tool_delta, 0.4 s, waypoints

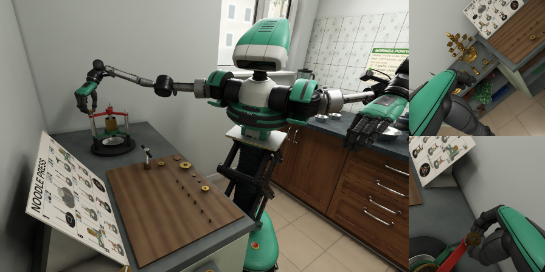R -541 304 965, 1 100 0, -35 0 -94, 22, tips 15 29 124, 24 67 125, 6 65 125, -10 40 65, -22 39 58. L 446 218 519, 0 100 -1, 90 1 43, 96, tips 15 12 123, 21 -106 124, 4 -106 125, -13 -107 122, -28 -104 102. Base. Camera 539, 2 39 92, 100 -5 0

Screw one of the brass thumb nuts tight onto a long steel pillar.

R501500499500499577484t502514495i499493498m500495498r500500496l501501496 L500501500 B500500500
